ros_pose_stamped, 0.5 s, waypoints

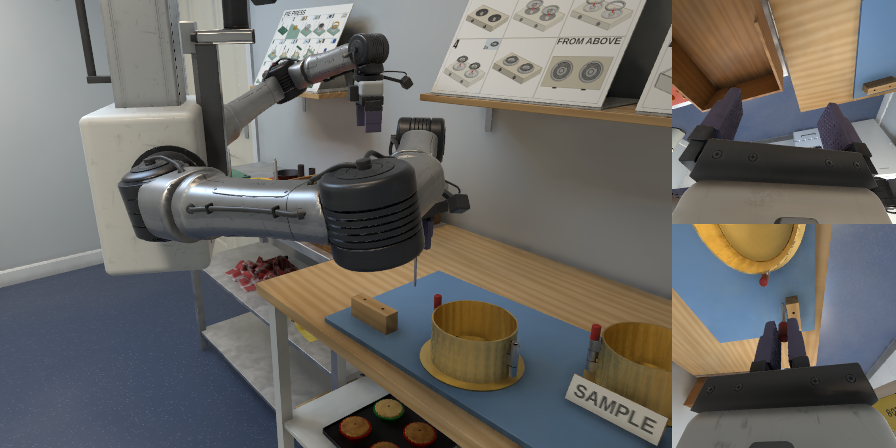R 440 -205 203, -1 0 -100, -86 -51 1, 12. L 452 258 333, 0 0 -100, 0 -100 0, 94. Base. Camera 192 -1015 531, 13 93 -33, 99 -14 -2
right_pose: {position: {x: 0.4402, y: -0.2055, z: 0.2032}, orientation: {x: 0.869, y: -0.495, z: -0.005, w: 0.002}}
right_gripper: {position: 0.0121}
left_pose: {position: {x: 0.4524, y: 0.2584, z: 0.3332}, orientation: {x: 1.000, y: 0.001, z: 0.000, w: 0.000}}
left_gripper: {position: 0.0940}
base: {forward: 0.0000, left: 0.0000, turn_left: 0.000}

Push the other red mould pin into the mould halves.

right_pose: {position: {x: 0.5578, y: -0.3535, z: 0.1844}, orientation: {x: 0.869, y: -0.495, z: -0.001, w: 0.007}}
right_gripper: {position: 0.0000}
